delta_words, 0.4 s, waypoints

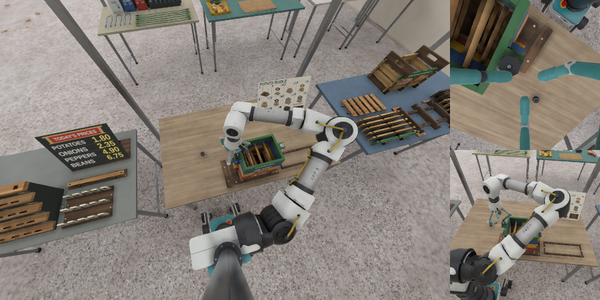R 36 772 340, 1 100 0, -96 1 -27, 41, tips 0 -27 168, 24 13 167, -23 13 167. Base. Camera 1053, 0 90 44, 100 0 0

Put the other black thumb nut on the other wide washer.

R left 51 near 3 ccw 34 open 1t500500500i500500500m500500500 B500500500
